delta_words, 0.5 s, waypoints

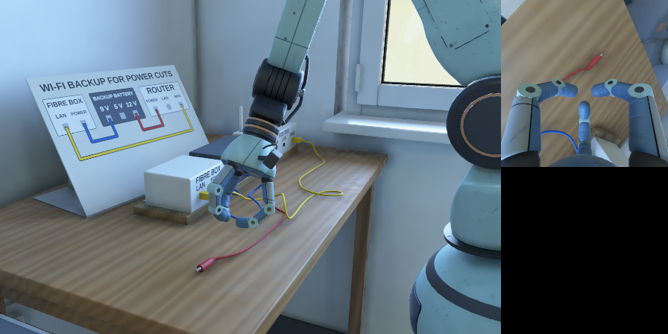R -38 311 700, -34 86 -37, -93 -26 24, 24, tips 0 -20 133, 17 10 133, -17 10 133. Base. Camera 1144, 0 29 96, 100 0 0

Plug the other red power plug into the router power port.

R left 11 down 8 near 35 tipnear 1 ccw 9 open 1i500500500m500500500 B500500500
